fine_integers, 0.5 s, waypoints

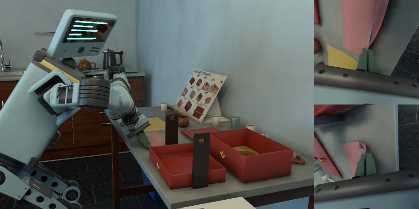R 454 -288 25, 51 1 -86, -86 0 -51, 2. L 456 -106 24, 51 1 -86, -86 0 -51, 3. Base. Camera 141 -1481 479, 28 93 -22, 96 -29 1
45414,-28843,2503,-19152,19139,-5226,250,45590,-10576,2417,-19156,19117,-5211,266,0,0,0

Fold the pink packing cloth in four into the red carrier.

45449,-28874,2499,-19144,19133,-5236,1750,45588,-10577,2429,-19164,19103,-5278,1766,0,0,0
